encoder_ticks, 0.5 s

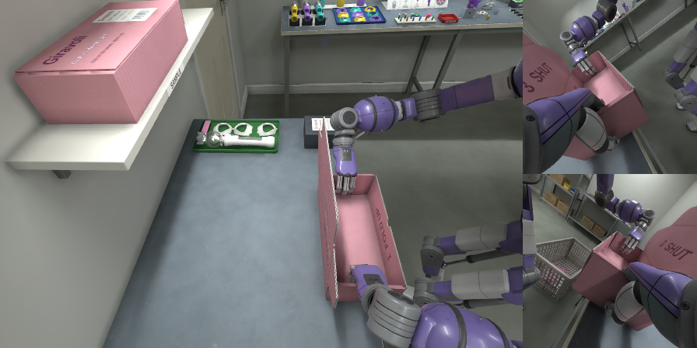R joints 75 14 -56 72 90 -79 -74, 459 62 826, -7 16 -98, -41 89 18, 3, tips 15 43 119, 22 61 124, 5 62 124, -13 62 121. L joints 3 44 33 109 87 -91 -70, 312 380 840, 1 -2 -100, -41 91 -2, 31, tips 16 -29 123, 21 -75 126, 4 -76 125, -13 -79 122. Torso joints 427. Base. Camera 374 705 1552, 37 -58 -73, -88 -48 -6
2897,2202,1414,2868,3069,1150,1210,3,15,43,119,22,61,124,5,62,124,-13,62,121,2083,2544,2426,3291,3035,1010,1257,31,16,-29,123,21,-75,126,4,-76,125,-13,-79,122,427,0,0,2048

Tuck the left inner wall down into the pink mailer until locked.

2892,2201,1413,2857,3070,1150,1200,0,18,63,111,21,46,119,5,54,121,-12,58,120,2087,2520,2455,3234,3099,998,1189,8,16,-38,122,21,-63,124,4,-69,124,-13,-76,122,426,0,0,2048
